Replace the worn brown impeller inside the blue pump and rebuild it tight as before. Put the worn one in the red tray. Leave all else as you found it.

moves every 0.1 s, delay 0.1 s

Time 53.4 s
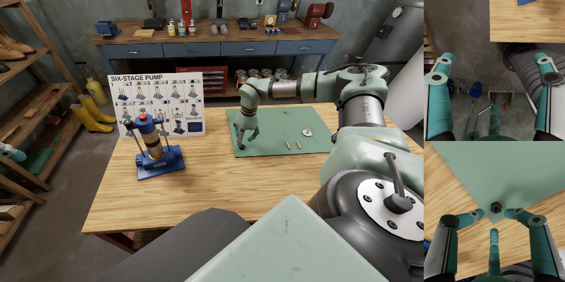C548 R536637378500600500553500415042t500471647i525515646m475514646e591553341 L399560283500600500582500557142t500582647i571459647m429459647e372516219 E465548

R484449495500512500500
R479452494500512499500
R475454493500513499500
R470457492500513500500
R467460491500514500500
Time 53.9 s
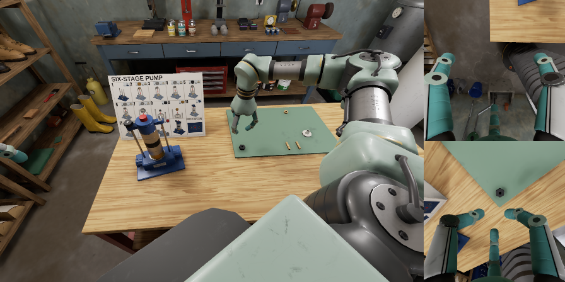C548 R530618376500600500539500408042t500471647i525515646m475514646e590546342 L399560283500600500582500557142t500582647i571459647m429459647e372516219 E465548

R462463491500514500500
R459466490500515500500
R455469489500515500500
R451472488500516500500e458483514
R443472486500519500500
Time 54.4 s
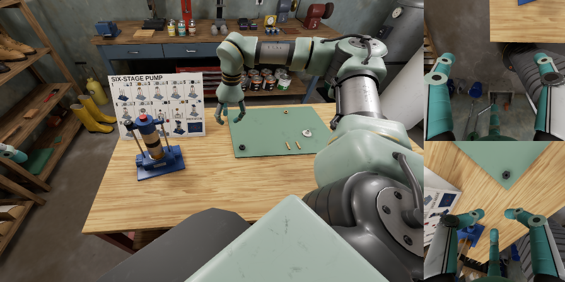C548 R515604373500600500520500402042t500471647i525515646m475514646e580541346 L399560283500600500582500557142t500582647i571459647m429459647e372516219 E465548

R436472485500521500500
R429470483500524500500
R425469482500525500500
R423468481500525500500
R422468481500525500500
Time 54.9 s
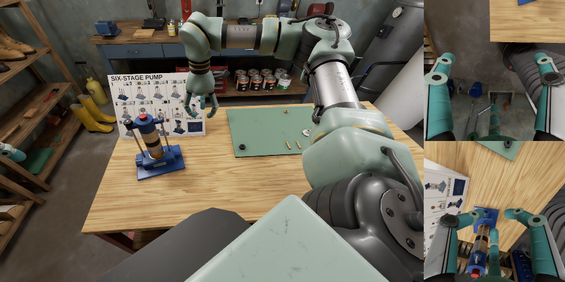C548 R490592368500600500492500400042t500471647i525515646m475514646e559533351 L399559283500600500582500557142t500582647i571459647m429459647e373516219 E465548

R422468481500525500500
R423468481500525501500
R425469481500523501500
R428471482500521501500
R436476484500518501500
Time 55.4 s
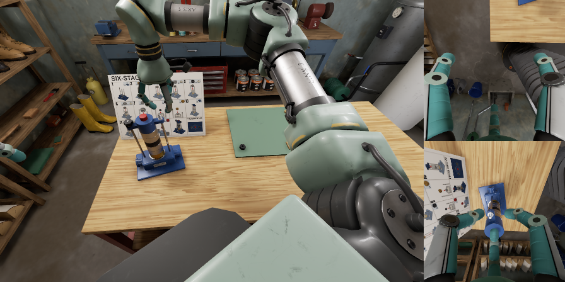C548 R460580362500600500459500409042t500471647i525515646m475514646e530527349 L399559283500600500582500557142t500582647i571459647m429459647e373516219 E465548

R445482486501515500500
R455493489501512500500
R464503491501509500500
R473516493500508501500
R481526495500507501500
